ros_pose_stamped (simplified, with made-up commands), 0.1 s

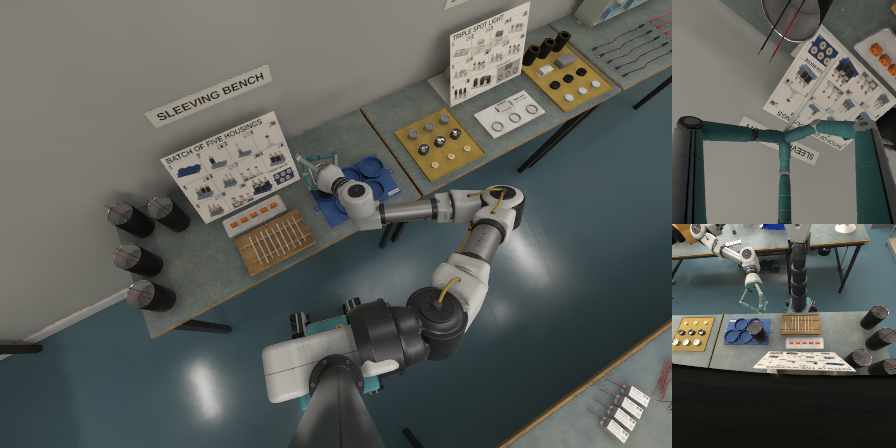R 610 -46 296, 83 41 -37, -43 90 2, 0, tips 0 -6 166, 5 4 168, -5 4 168. Base. Camera 35 -22 1157, 35 -8 -93, -24 -97 0
pose: {position: {x: 0.6098, y: -0.0464, z: 0.2963}, orientation: {x: -0.179, y: 0.809, z: 0.132, w: 0.544}}
gripper: {position: 0.0002}
thumb: {thumb_x: 0.0000, thumb_y: -0.0065, thumb_z: 0.1663}
index: {index_x: 0.0049, index_y: 0.0044, index_z: 0.1677}
middle: {middle_x: -0.0049, middle_y: 0.0041, middle_z: 0.1681}
base: {forward: 0.0000, left: 0.0000, turn_left: 0.000}

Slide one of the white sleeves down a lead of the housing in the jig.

pose: {position: {x: 0.6294, y: -0.0910, z: 0.3355}, orientation: {x: -0.183, y: 0.720, z: 0.170, w: 0.648}}
gripper: {position: 0.0000}
thumb: {thumb_x: 0.0000, thumb_y: -0.0031, thumb_z: 0.1650}
index: {index_x: 0.0016, index_y: 0.0013, index_z: 0.1651}
middle: {middle_x: -0.0009, middle_y: 0.0001, middle_z: 0.1647}
base: {forward: -0.0001, left: 0.0000, turn_left: 0.000}
